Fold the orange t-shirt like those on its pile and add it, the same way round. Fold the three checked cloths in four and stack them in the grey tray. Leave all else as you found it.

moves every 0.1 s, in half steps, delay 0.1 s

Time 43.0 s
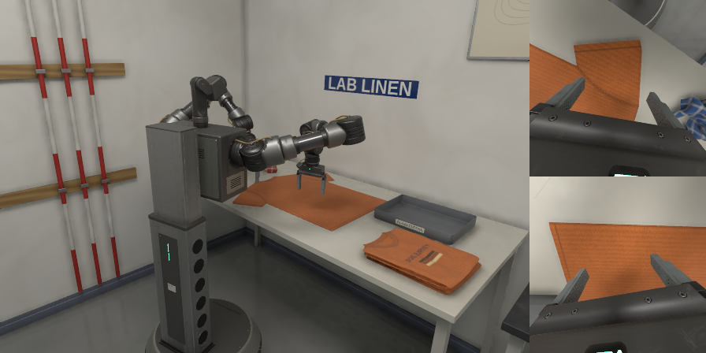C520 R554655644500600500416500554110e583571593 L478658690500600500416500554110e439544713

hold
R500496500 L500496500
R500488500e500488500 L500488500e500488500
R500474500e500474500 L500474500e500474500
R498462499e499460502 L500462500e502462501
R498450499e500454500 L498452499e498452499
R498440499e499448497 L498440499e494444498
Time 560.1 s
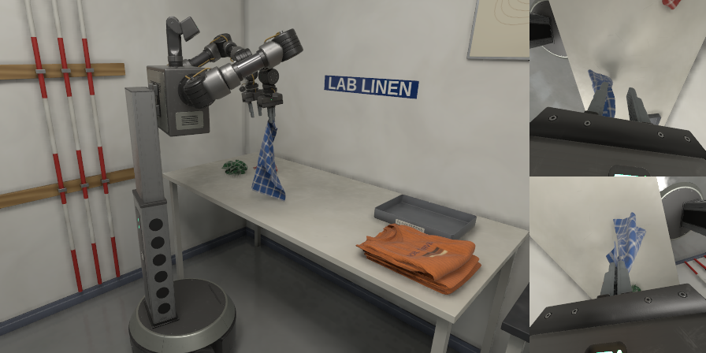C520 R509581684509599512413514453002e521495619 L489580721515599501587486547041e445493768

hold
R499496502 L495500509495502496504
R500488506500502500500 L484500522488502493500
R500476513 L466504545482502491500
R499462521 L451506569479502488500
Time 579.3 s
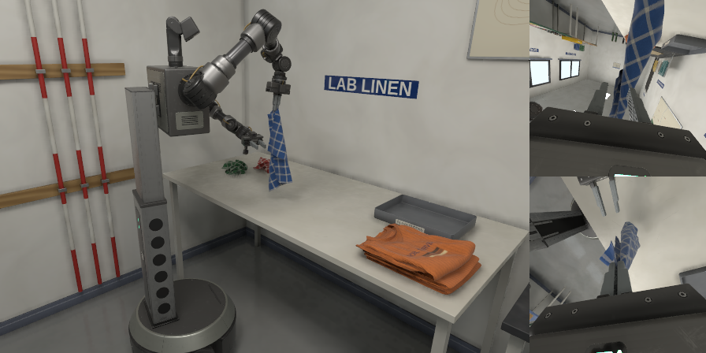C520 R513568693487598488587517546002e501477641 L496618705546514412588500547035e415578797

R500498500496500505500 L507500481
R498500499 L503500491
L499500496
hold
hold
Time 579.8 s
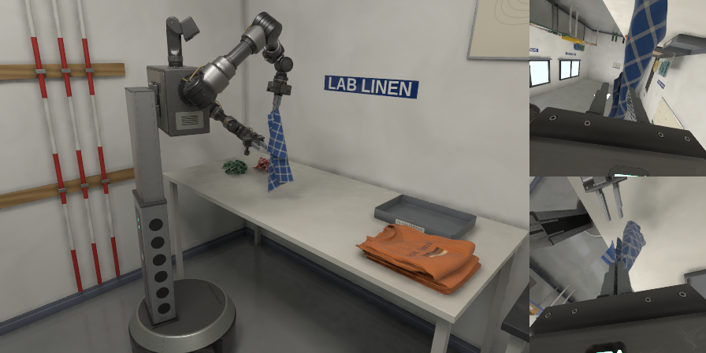C520 R513568693483597485586522545002e501478643 L498618701546514412588500547032e417580795

hold
hold
hold
L499498496500498500500
L499496491500494500500
L496496482500488500500
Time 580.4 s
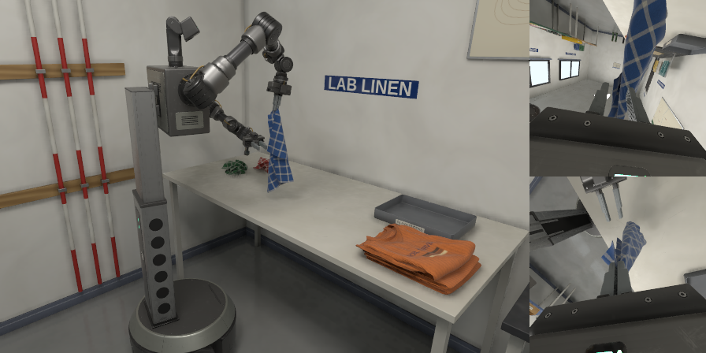C520 R513569693483597485586522545002e501478643 L498618701547514413588500547032e417580795

L494494475500482500497
L493494466500478500500
L494492464500474500500e492528486
L499492463500472500500
L503494467498470499500
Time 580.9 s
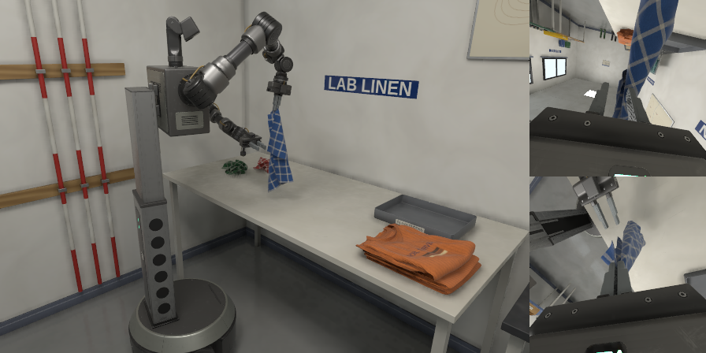C520 R513568693483597485586522545002e501478643 L497616694560514422579500561032e414586792

L508496473500472500500
L512498479500476500500
L515498482500486500497
L517500483
L517502483
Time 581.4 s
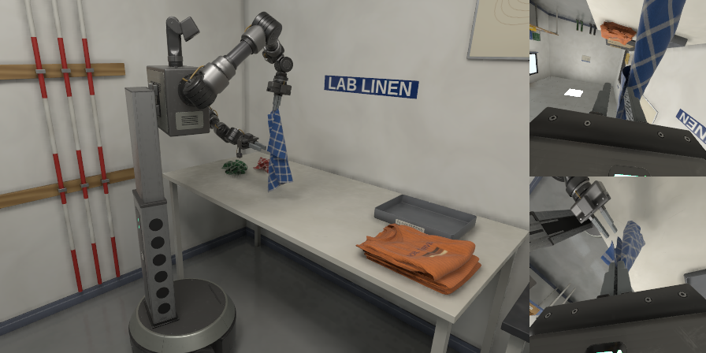C520 R513568693483597485586522545002e501478643 L499615689573514433567500574026e414593787

L517502483
L517502483
L517502483
L518504485
L517504489
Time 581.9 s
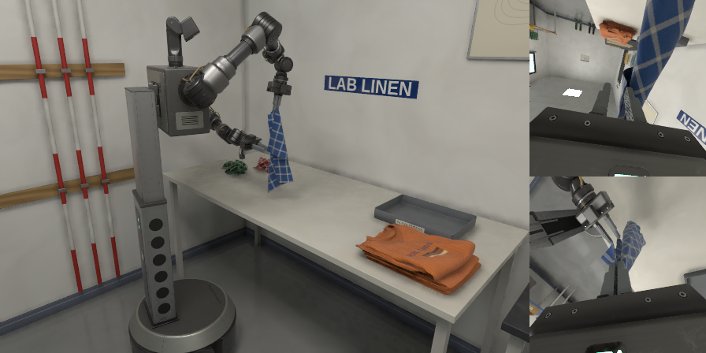C520 R513568693483597485586522545002e501478643 L503616684573514434567500574026e419595783

L511504493
L508502496
hold
hold
hold
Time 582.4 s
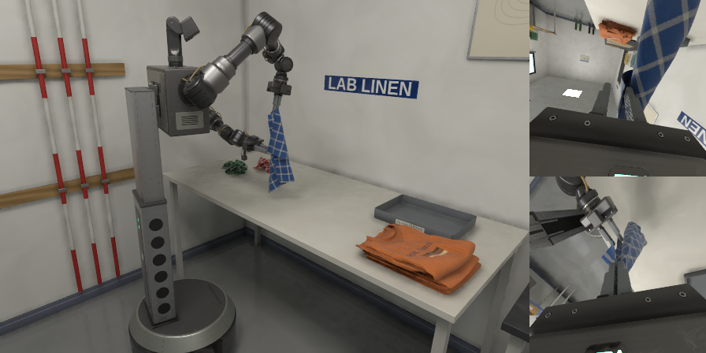C520 R513569693483597485586522545002e501478643 L505617683573514434567500574026e421595781

hold
hold
hold
hold
L502500501500500500493
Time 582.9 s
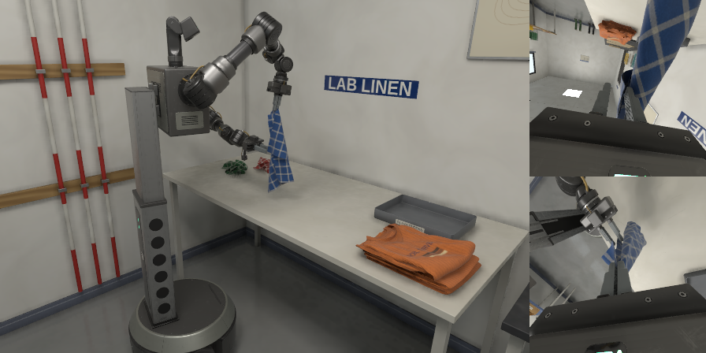C520 R513569693483597485586522545002e501478643 L505617683573514434567500574026e421595781

L506500502500500500486
L507500505
L504498506500500500488e505492504
L504500506e505492504
L504500506
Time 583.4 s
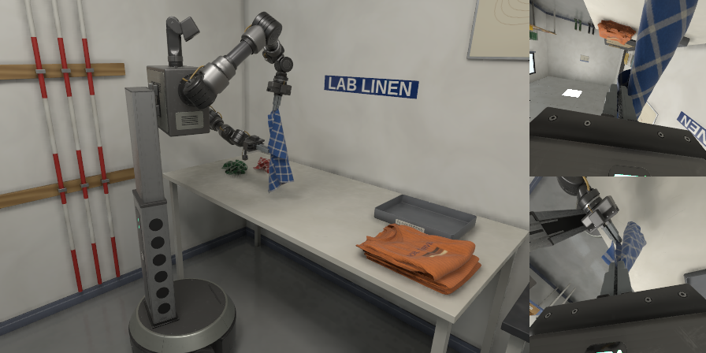C520 R513569693483597485586522545002e501478643 L506617684573514434567500574002e421594782

hold
hold
hold
hold
hold
